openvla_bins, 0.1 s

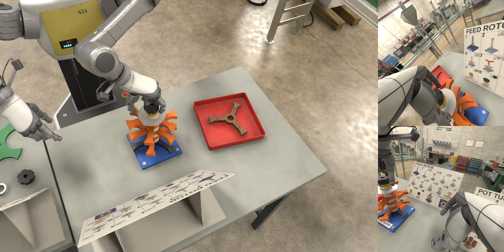R -404 7 896, 30 33 90, 53 72 -44, 39, tips 12 13 134, 16 89 136, 7 47 80, -11 44 71. L -129 -47 925, -7 55 83, -99 6 -12, 43, tips 12 -11 134, 16 -94 135, 7 -47 80, -11 -44 71. Base. Camera 997, 6 -56 -83

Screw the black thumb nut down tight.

128 127 128 128 128 128 96 128 128 128 128 128 128 128 128 128 128 128 128 132 120 133 128 122 120 104 128 128 128 128 129 128 128 128 128 128 128 128 128 128 128
